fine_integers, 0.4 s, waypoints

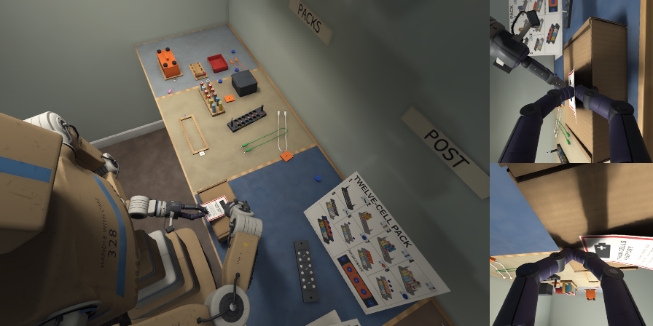R 463 4 938, 14 55 -83, -97 24 0, 0, tips 0 -5 145, 0 6 146. L 342 11 957, 87 -37 -34, -38 -3 -93, 0, tips 0 11 145, 0 -2 144. Base. Camera 322 -319 1869, 24 44 -86, 90 -44 3
46313,436,93850,-16125,20701,4997,0,0,-458,14479,0,581,14622,34234,1102,95699,-13668,17252,-13553,0,0,1088,14450,0,-216,14409,0,0,0

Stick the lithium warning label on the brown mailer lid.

45943,-1804,96834,-15624,21124,4751,0,0,942,13817,0,-1900,13345,34293,1053,96160,-13384,17431,-13731,0,0,564,14249,0,569,14012,12,-7,2
